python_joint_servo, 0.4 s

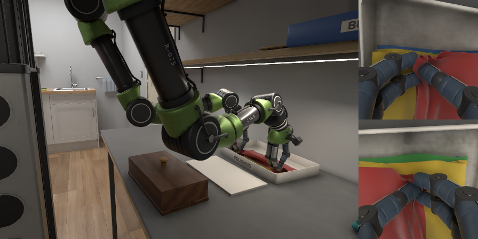R joints -16 20 82 -13 -62 -161, 649 -86 833, 3 0 -100, -100 2 -3, 0, tips 0 -7 146, 12 3 146, -12 4 148. L joints -12 19 84 -9 -62 -166, 646 116 832, 3 0 -100, 100 0 3, 0, tips 0 9 145, 12 -8 147, -12 -3 146. Torso joints 617. Base. Camera 6 -589 1147, 44 88 -20, 90 -45 1
right.servo_j([-0.274, 0.353, 1.430, -0.225, -1.087, -2.811])
right.gripper.move(0.000)
right.move_thumb(0.000, -0.007, 0.146)
right.move_index(0.012, 0.003, 0.146)
right.move_middle(-0.012, 0.004, 0.148)
left.servo_j([-0.212, 0.324, 1.469, -0.160, -1.080, -2.903])
left.gripper.move(0.000)
left.move_thumb(0.000, 0.009, 0.145)
left.move_index(0.012, -0.008, 0.147)
left.move_middle(-0.012, -0.003, 0.146)
torso.move(0.617)
base.move(0.000, 0.000, 0.000)

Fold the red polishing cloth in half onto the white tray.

right.servo_j([-0.279, 0.341, 1.499, -0.223, -1.118, -2.830])
right.move_thumb(0.000, 0.019, 0.131)
right.move_index(0.012, -0.015, 0.136)
right.move_middle(-0.012, -0.019, 0.136)
left.servo_j([-0.220, 0.322, 1.526, -0.173, -1.115, -2.905])
left.move_thumb(0.000, -0.015, 0.132)
left.move_index(0.012, 0.014, 0.137)
left.move_middle(-0.012, 0.013, 0.137)
